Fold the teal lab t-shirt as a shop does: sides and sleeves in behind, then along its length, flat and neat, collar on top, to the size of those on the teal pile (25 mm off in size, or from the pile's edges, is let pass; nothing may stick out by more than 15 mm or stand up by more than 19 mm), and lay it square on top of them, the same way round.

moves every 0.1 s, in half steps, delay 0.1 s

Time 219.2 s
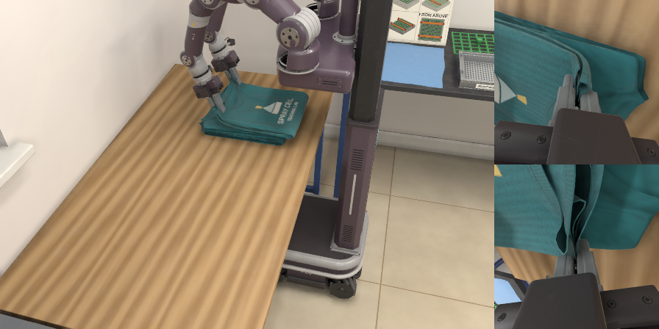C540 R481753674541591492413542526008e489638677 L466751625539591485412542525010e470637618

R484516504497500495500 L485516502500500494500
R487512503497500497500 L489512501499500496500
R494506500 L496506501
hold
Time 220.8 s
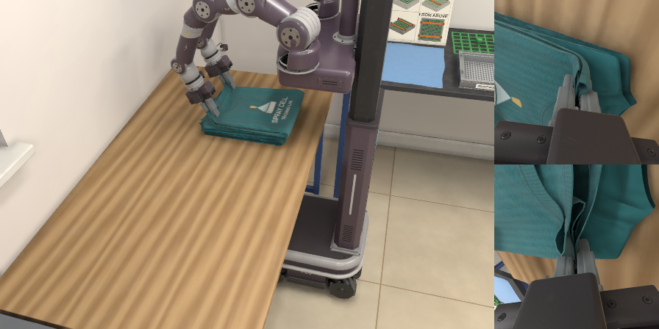C540 R476758675546588489416547526008e485647679 L461756626544588484415547524010e466646618

R499496502
R499496502499498502500 L500496500
R500496500 L502496501501500502500
R500496500499500502500 L502496501
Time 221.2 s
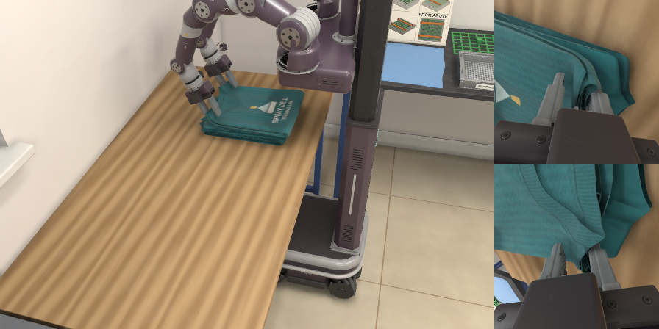C540 R475758676545589489415546525032e485646679 L460756626544588485415547524032e466646618

R500496500 L500496500
hold
hold
hold
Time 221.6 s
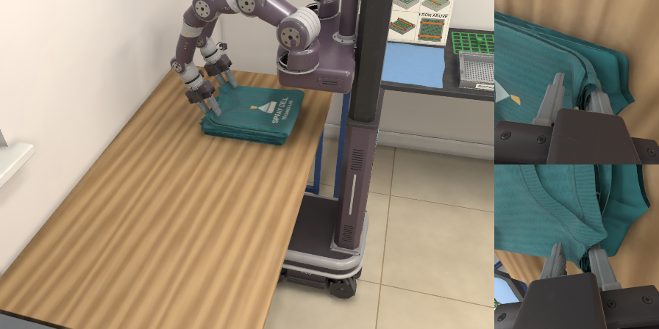C540 R475758676545589489415546525032e485646679 L460756626543589485414546524032e466645618

hold
R498498501501500502500 L498498501
R491498502 L491498502501500502500
R485498502501500504500 L487496503501500504500
R482498503503500505500 L482496503500502506500
